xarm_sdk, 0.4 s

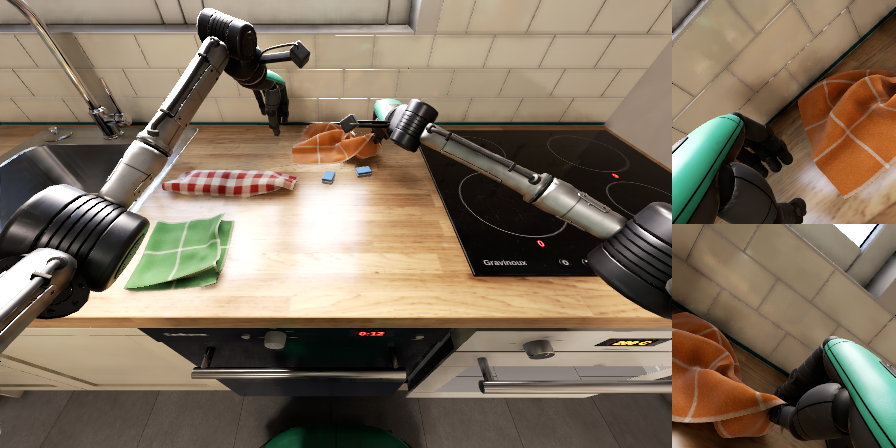R 727 -97 218, 50 6 -86, 86 0 50, 0, tips 13 39 125, 20 48 125, 3 47 125, -13 47 121, -28 49 109. L 716 132 253, 7 0 -100, -99 11 -7, 35, tips 15 -22 124, 21 -72 125, 4 -72 125, -13 -72 122, -28 -75 109. Base. Head 0 39. Camera 145 0 524, 68 0 -73, 0 -100 0
right.set_servo_cartesian([726.8, -96.8, 217.6, 149.7, -3.2, 91.7])
right.set_gripper_position(0)
right.move_thumb(13.4, 39.4, 125.1)
right.move_index(20.0, 48.1, 124.7)
right.move_middle(3.4, 46.7, 125.1)
right.move_ring(-12.5, 47.2, 121.4)
right.move_little(-28.1, 49.2, 109.4)
left.set_servo_cartesian([716.5, 131.7, 253.4, -175.9, 0.4, -96.6])
left.set_gripper_position(313)
left.move_thumb(14.9, -21.8, 124.4)
left.move_index(20.8, -72.2, 125.5)
left.move_middle(4.3, -72.1, 125.4)
left.move_ring(-12.6, -72.4, 121.5)
left.move_little(-27.8, -74.6, 109.4)
base.move(0.0, 0.0, 0.0)
head.move(0.0, 38.9)

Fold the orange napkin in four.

right.set_servo_cartesian([724.8, -102.6, 223.9, 149.7, -1.1, 104.4])
right.set_gripper_position(4)
right.move_thumb(18.1, 65.7, 113.7)
right.move_index(19.8, 35.7, 119.1)
right.move_middle(4.5, 40.6, 121.8)
right.move_ring(-12.5, 47.1, 121.4)
right.move_little(-27.9, 49.9, 109.4)
left.set_servo_cartesian([728.9, 102.3, 238.5, -176.5, 0.3, -91.5])
left.set_gripper_position(317)
left.move_thumb(15.0, -21.5, 124.8)
left.move_index(20.7, -72.4, 125.5)
left.move_middle(4.3, -72.3, 125.4)
left.move_ring(-12.7, -72.6, 121.6)
left.move_little(-27.7, -74.5, 109.5)
base.move(0.1, -0.1, 0.0)
head.move(0.2, 39.0)
